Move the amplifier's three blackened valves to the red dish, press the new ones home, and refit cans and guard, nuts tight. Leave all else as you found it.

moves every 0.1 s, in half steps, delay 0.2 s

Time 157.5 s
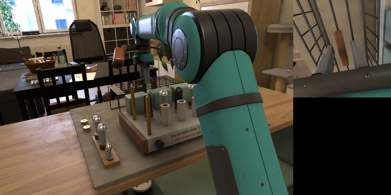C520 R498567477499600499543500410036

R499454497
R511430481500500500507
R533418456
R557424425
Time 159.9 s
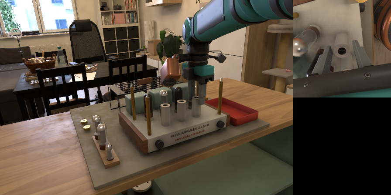C520 R543570418500600500544500410043

hold
R499496497500500500494
hold
R499496497500500500494
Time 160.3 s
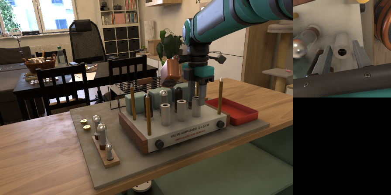C520 R543570418500600500544500410037

hold
R502498496500500500494
hold
R501498498500500500494
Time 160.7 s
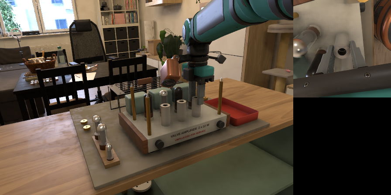C520 R543570418500600500544500410031

hold
R499488497
R499472497
R499444497502502501500
R501418498502508501500
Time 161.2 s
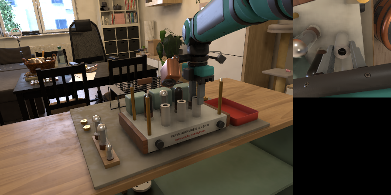C520 R543569418500600500544500410030

R501394498500518500500
R501374498500532500500
R503364503500542500500
R504362512500546500500
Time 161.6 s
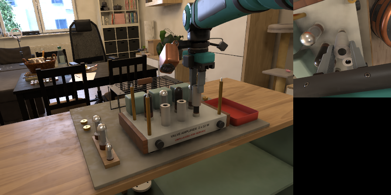C520 R543555419500600500536500407030

R510370533500548500500
R516388558500548500500
R524418588500550498500
R531452610500550498500
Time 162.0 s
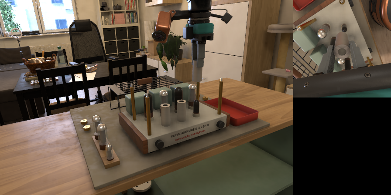C520 R544534423499600500511500401030

R534488624500550498500
R537516627500550500500
R536536625502550500500
R535550622502548500500
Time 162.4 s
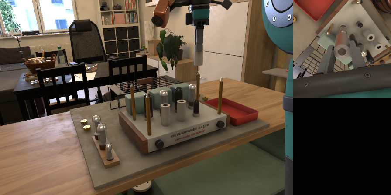C520 R549529441500600499483499401030

R534562617502548500500
R533572611502548499500
R530584604502550499500
R526594594502548499500
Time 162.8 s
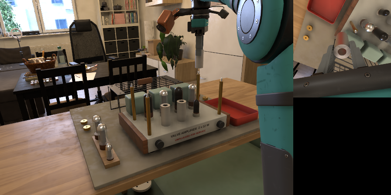C520 R554538461500600499458499409030

R522606581502548499500
R520614568502548499500
R516622551502550499500
R512628535500550500500
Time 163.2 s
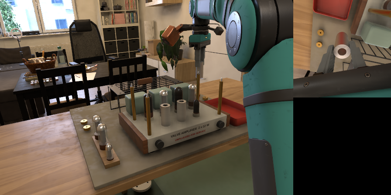C520 R558555475500600500435500424030

R506622520501548501500
R503608508502548501500
R502584501503546500500
R501562498501544498500
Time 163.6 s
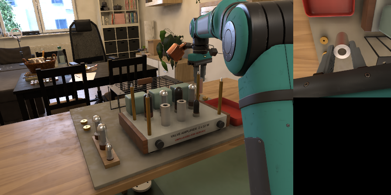C520 R560575480500600499417499445030

R499544497501534498500
R499530497500522500500
R499518497
hold
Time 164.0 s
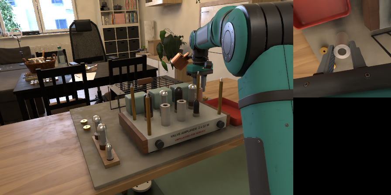C520 R560584480500600500407500463030

hold
R501498498
hold
hold
R501498498500500500513
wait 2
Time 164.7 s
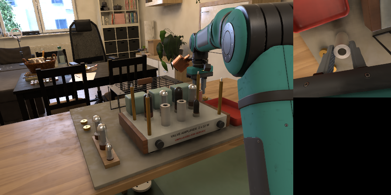C520 R560585480500600500407500465030

hold
R500480496500498500494
R500454496
R498418493502496501496
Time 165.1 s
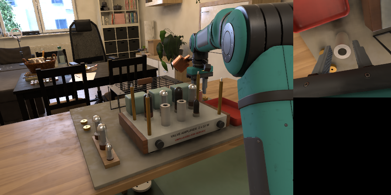C520 R560585480500600500406500465042

R498386489502494501500
R493366474500492500500
R490360455500490500500
R483370432500490500500
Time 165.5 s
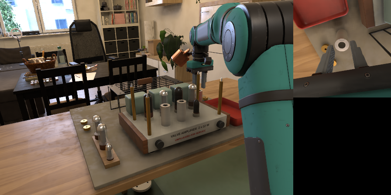C520 R560573479500600500407500462033

R476382409500490500500
R471402390500490500500
R466424374500490500500
R464444364500490500500
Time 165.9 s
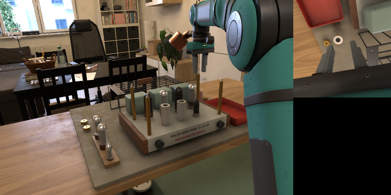C520 R557553469500600500410500457033

R462462358500490500500
R461480354500490500500
R462498352500490500500
R463522358500490500500
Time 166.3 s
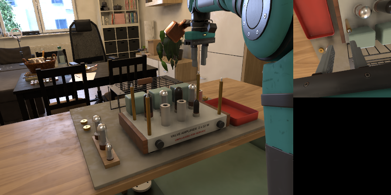C520 R551545448500600501412500452033

R465550369500490500500
R471582392497490501500
R478608421497490501500
R486616451499490502500
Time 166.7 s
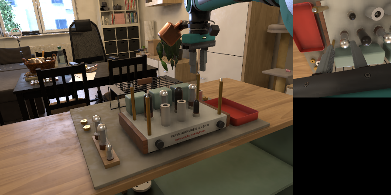C520 R545549427500600501415501447033

R493606474500490500500
R497584486500492500500
R500562493
R501540496
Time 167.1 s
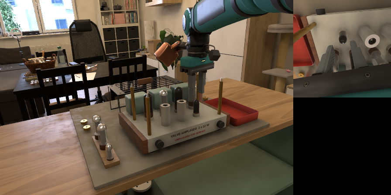C520 R543567419500600500418500443033

hold
hold
hold
hold
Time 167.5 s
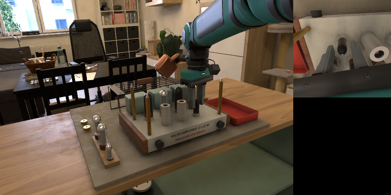C520 R543574418500600500419500441033

R500498497502500501492
hold
R500496497500500500492
hold
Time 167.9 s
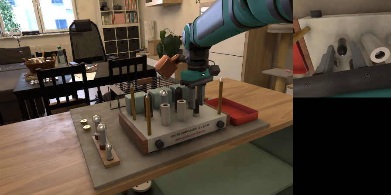C520 R543574418500600500419500441025

R500496497500500500492
hold
hold
R500488497
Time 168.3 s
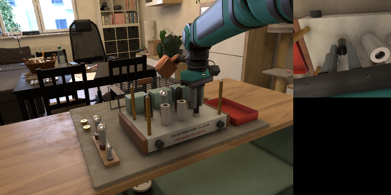C520 R543574418500600500419500441019

R500478497
R500462497
R501444498500502500500
R501418498
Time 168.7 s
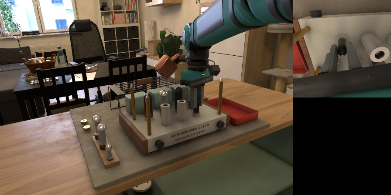C520 R543572418500600500419500441019

R506400502500504500500
R517380504
R533370509500504500500
R558376519
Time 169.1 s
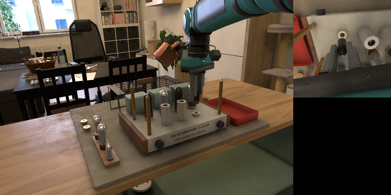C520 R544558419500600500418500443019

R583394528500504500500
R606424540
R624456546500504500500
R632490548
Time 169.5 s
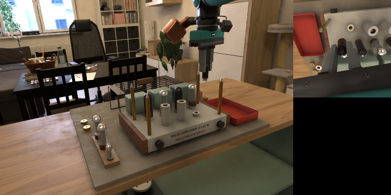C520 R555541423499600500417500444019

R633516549499504497500
R627546547
R616570543
R597596534501502498500
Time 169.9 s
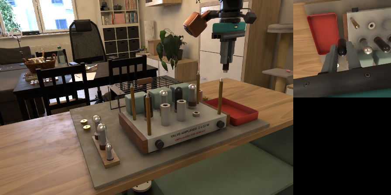C520 R575541431499600500416499446019

R576616525501504498500
R551628516
R531632510
R517616503500502500500
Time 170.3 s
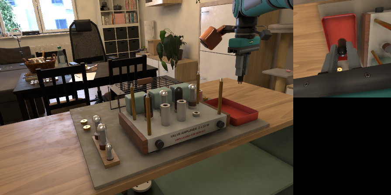C520 R589558437500600500415500447019

R508592498
R502558497
R499528497502502501500
hold
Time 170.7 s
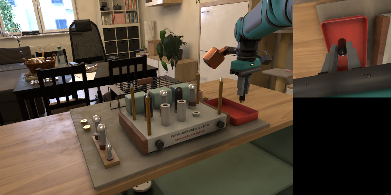C520 R591575437500600500415500448019

R501500498
hold
hold
hold
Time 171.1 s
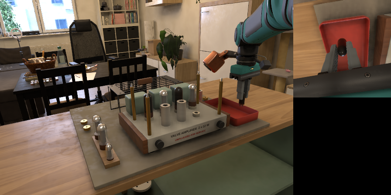C520 R591576437500600500414500449019

R499518497
R499538497
R499552497
R500552496
R500540496
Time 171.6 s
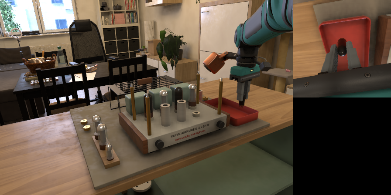C520 R591580437500600500414500449019

R500532496
R499522497
R499516497
R499508497
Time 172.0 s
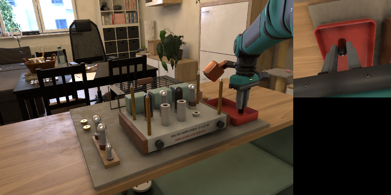C520 R591587437500600500414500449019

hold
hold
hold
R501498498500500500514
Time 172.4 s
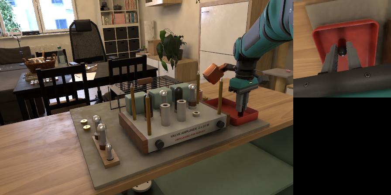C520 R591589437500600500414500449019

hold
hold
hold
R499482497
